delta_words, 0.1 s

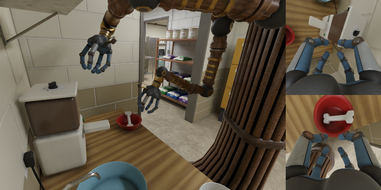R 26 428 872, -37 92 -11, 43 27 86, 54, tips 0 -37 179, 37 0 179, 0 37 179, -37 0 179. L -258 121 697, -28 84 -46, 7 -46 -89, 47, tips 0 33 179, 33 0 179, 0 -33 178, -33 0 178. Camera 557, 1 35 94, 100 -3 0

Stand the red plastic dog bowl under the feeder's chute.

R left 12 down 31 near 5 tipaway 0 close 1i500500500m500500500r500500500 L left 39 up 9 near 34 tipnear 6 cw 6 close 1t500500500i500500500m500500500r500500500
